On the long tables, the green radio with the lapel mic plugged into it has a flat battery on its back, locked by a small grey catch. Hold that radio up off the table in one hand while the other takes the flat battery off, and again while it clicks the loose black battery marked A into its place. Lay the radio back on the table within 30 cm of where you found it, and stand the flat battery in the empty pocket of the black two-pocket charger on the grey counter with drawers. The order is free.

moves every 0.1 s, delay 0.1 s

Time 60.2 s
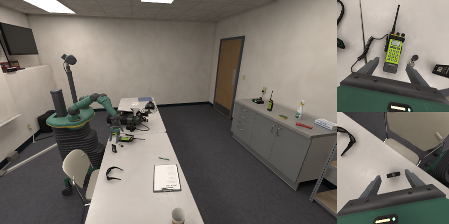C522 R353735612483594470412499547080e308620652 L358733671534594495485500401090e293636733

R499523500 L490459517500498499500e494471519
R499516501 L485466528500497499500e492469527
R498510501 L480473537500496500500e489468531
R499504501 L477478542500495500500e485467532
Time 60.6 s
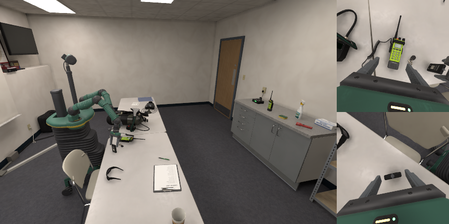C522 R353744612484594470412500547080e311625652 L355720677536593496487500401090e290625741

R499500501500500500460 L476479544500495500500e482468531
R499498501500500500460 L476479543500495500500e479470529
R499498500500500500460 L476479543501495500500e476471528
R499498500500500499460 L476479544501496500500
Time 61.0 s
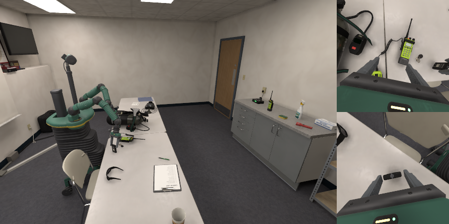C522 R353746612483594470412500547057e311627651 L345710697537593498495500400090e279607757

R499498501500500499460 L476480544500496500500
R499498501500500500490 L476480544500495500500
R499497501500500500490 L477479543500495500500e465476520
R499493500500500500490 L477479543500495500500e462478518
